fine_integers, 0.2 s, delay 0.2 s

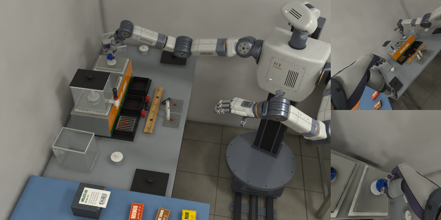R 302 -919 238, 0 -2 -100, 10 -99 2, 5, tips 15 33 124, 16 60 125, 7 45 63, -10 43 56, -22 42 50. L 573 -88 458, 0 -36 -93, 0 93 -36, 96, tips 15 12 123, 21 -106 124, 4 -106 125, -13 -107 122, -28 -104 102. Base. Camera 1542 194 1527, -59 -35 -73, -52 85 1
30218,-91890,23800,31220,1580,0,460,1512,3284,12401,1559,5977,12527,694,4510,6299,-992,4333,5561,-2183,4181,5046,57301,-8794,45798,58,-30884,5746,9600,1503,1197,12309,2111,-10564,12424,401,-10618,12530,-1255,-10692,12154,-2814,-10436,10223,0,0,0

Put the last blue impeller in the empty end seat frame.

30302,-91855,22734,31222,1578,0,0,1617,4502,12019,1741,4840,12164,691,4510,6286,-1004,4356,5548,-2127,4142,5076,57295,-8791,45803,58,-30885,5746,9600,1503,1196,12309,2111,-10564,12424,401,-10617,12531,-1256,-10692,12153,-2815,-10435,10223,20,8,-1
